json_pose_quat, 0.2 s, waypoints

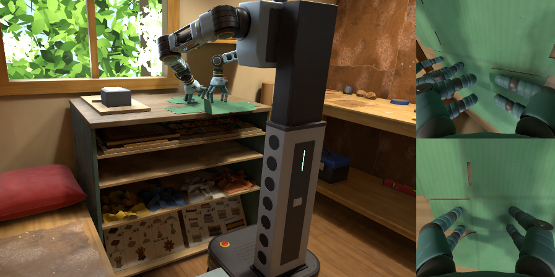R 583 -82 866, 0 0 -100, -3 100 0, 76, tips 19 -45 131, 19 47 131, -19 47 131, -19 -46 131. L 573 43 872, 19 -57 -80, 9 82 -56, 24, tips 19 20 109, 19 -20 109, -19 -20 109, -19 21 109. Base. Camera -917 883 1180, 82 -50 -29, -51 -86 4
{"right": {"position": [0.583, -0.082, 0.866], "rotation": [0.001, -0.016, 1.000, 0.001], "gripper": 0.076, "thumb": [0.019, -0.045, 0.131], "index": [0.019, 0.047, 0.131], "middle": [-0.019, 0.047, 0.131], "ring": [-0.019, -0.046, 0.131]}, "left": {"position": [0.573, 0.043, 0.872], "rotation": [0.105, 0.013, 0.948, -0.299], "gripper": 0.024, "thumb": [0.019, 0.020, 0.109], "index": [0.019, -0.020, 0.109], "middle": [-0.019, -0.020, 0.109], "ring": [-0.019, 0.021, 0.109]}, "base": [0.000, 0.000, 0.000]}

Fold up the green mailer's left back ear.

{"right": {"position": [0.583, -0.081, 0.857], "rotation": [0.004, -0.016, 1.000, 0.001], "thumb": [0.018, -0.043, 0.132], "index": [0.019, 0.049, 0.131], "middle": [-0.019, 0.046, 0.131], "ring": [-0.019, -0.047, 0.131]}, "left": {"position": [0.573, 0.064, 0.895], "rotation": [0.103, 0.012, 0.950, -0.295], "gripper": 0.035, "thumb": [0.019, 0.026, 0.111], "index": [0.019, -0.025, 0.110], "middle": [-0.019, -0.025, 0.110], "ring": [-0.019, 0.026, 0.110]}}
